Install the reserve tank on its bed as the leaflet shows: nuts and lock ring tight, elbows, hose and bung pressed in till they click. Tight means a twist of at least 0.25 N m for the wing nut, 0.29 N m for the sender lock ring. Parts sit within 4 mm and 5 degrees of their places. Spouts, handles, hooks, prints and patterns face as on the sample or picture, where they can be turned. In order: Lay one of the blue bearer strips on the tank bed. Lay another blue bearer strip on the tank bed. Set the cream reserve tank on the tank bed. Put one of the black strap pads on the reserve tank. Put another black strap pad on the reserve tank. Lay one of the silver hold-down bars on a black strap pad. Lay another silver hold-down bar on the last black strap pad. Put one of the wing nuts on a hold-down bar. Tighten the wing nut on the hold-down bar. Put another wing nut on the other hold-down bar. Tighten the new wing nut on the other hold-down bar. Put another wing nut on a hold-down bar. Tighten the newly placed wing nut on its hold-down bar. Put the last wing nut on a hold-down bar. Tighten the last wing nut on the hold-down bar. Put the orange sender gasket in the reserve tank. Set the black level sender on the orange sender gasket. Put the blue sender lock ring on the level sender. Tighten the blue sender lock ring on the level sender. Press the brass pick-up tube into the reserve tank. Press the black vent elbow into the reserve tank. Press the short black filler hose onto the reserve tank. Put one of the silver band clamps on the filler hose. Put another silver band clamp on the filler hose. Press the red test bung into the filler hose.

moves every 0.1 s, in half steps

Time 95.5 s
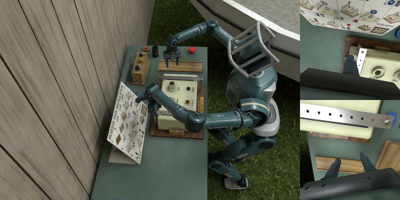C551 R513859616500600500402500480058e580808649 L482849506500600499518501598000e533791451

R488580558500520500500 L495506522500488500500
R490576552500516500500 L498502510501494502500
R491566543501514502500
R493546529501510502500 L500500500500500500500
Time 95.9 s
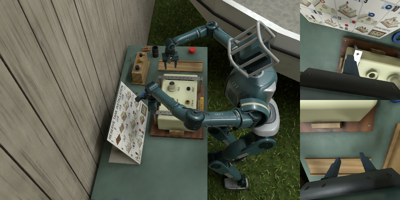C551 R511875627500600501400500493058e582814650 L482850509500600499512501599000e532792454

R495528519501508502500 L500500500
R498514510
hold
hold
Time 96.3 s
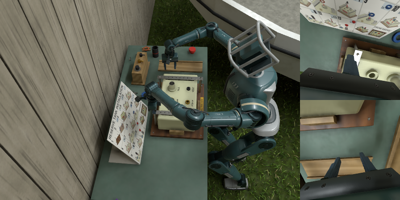C551 R510879629500600501400500496058e582816650 L482850509500600499512501599000e532792454

hold
hold
L499506498
L499512498
L500524497e500504497
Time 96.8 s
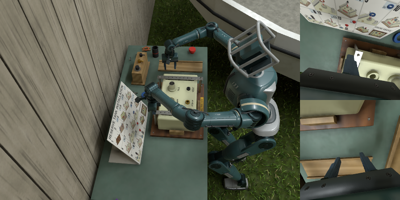C551 R510879629499600501400499496058e582816650 L482852509500600499512501599000e532792454

Re500492500 L500532497e500504497
L499536498e497514497
L499540498e496518498
L499540498
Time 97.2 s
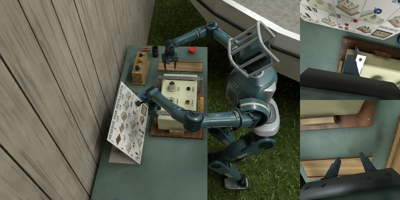C551 R510879629499600501400499496058e582814650 L481860508500600499512501599000e532795454

L500536500
L503528500
L506518501
L507510499
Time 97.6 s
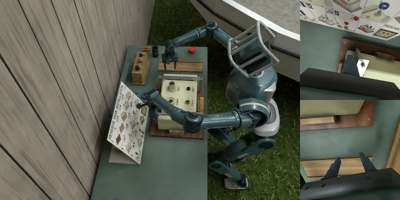C551 R510879629499600501400499496058e582814650 L482865508500600499512501599000e531797454

L507504499
L507500499
L507498499
hold
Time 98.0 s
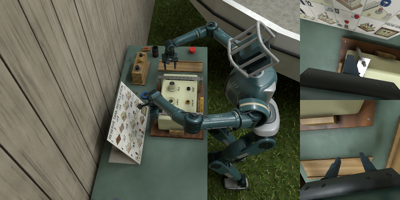C551 R510879629499600501400500496058e582815650 L483865508500600499512501599000e531797453

L504500499
L504500499
hold
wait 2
L498498501
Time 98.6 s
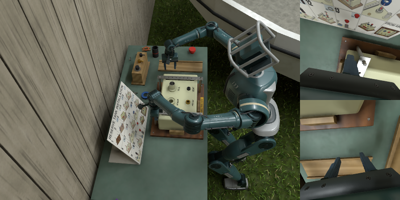C551 R510879629499600501400500496058e582815650 L484865508500600499512501599000e532797452

L494492502
L493476501
L494460499
L497454500
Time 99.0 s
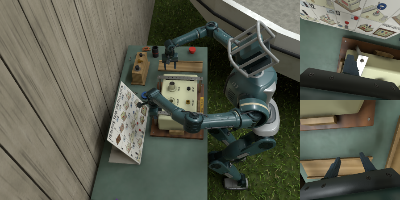C551 R510879629499600501400499496058e582814650 L483861508500600499512501599000e532795453

L499460498
L502472490500504500500
L504480476500508500500
L509476454500512500500
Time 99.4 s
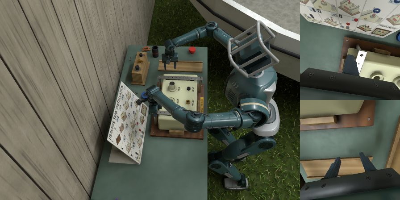C551 R510879629499600501400499496058e582815650 L483854505500600499515501599000e533792451

L513466436500518500500
L517456419500524500500
L518452408502528499500
L517448404502530499500
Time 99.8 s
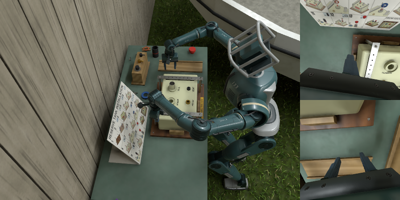C551 R510879629499600501400499496058e582815650 L486845489500600500531500595000e539789436

L519448405500530500500
L520448404497528500500e546484440
L520450404499528498500
L516454415500526500500
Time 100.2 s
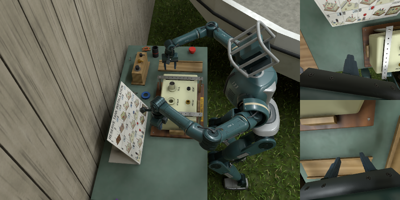C551 R510879629499600501400499496058e582815650 L491834469500600500551500586000e549787422

L513462427500522500500
L510472448499516498500
L506482467499510498500
R500500500 L502492483
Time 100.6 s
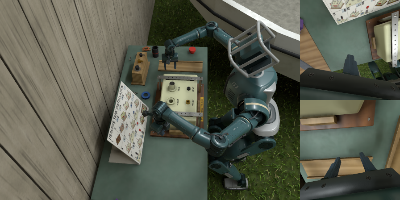C551 R510879629499600501400499496058e582815650 L493828457501600500561500579000e554787416

hold
hold
hold
B500499500
B500496502
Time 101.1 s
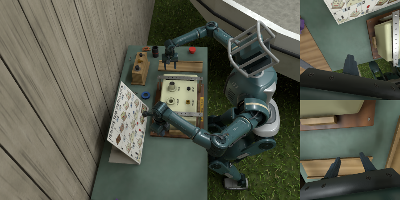C551 R510879629499600501400499496058e582814650 L493827456501600500561500579000e555787416

B499491504
B499486506
B498481507
B498477509
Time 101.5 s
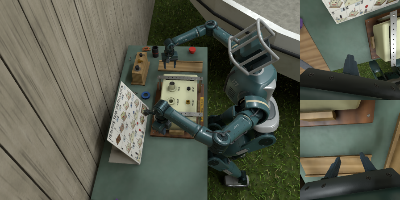C551 R509879632499600501400499495058e581814655 L495827459501600500560500580000e557787421

B498473511
B498470513
B498467514
B498465514
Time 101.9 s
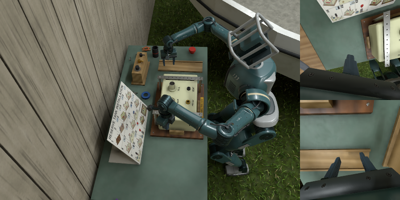C551 R508879640499600501400500491058e578814666 L500828466501600500558500582000e564787431

B497464514
B497463515
B497462516
B497462516
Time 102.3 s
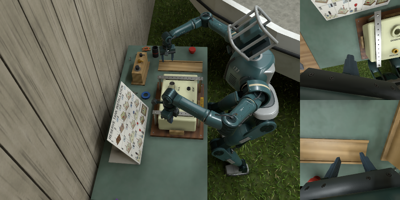C551 R506879651499600501401499486058e575814679 L506827477501600500553500585000e571787444

B497463515
B498465514
L500500500 B498468513
B498471512
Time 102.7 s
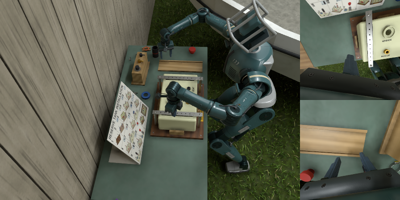C551 R503879661499600501402500482058e571814692 L511827487501600500550500587000e577787456

B498473511
B498476510
B498481508
B499486506
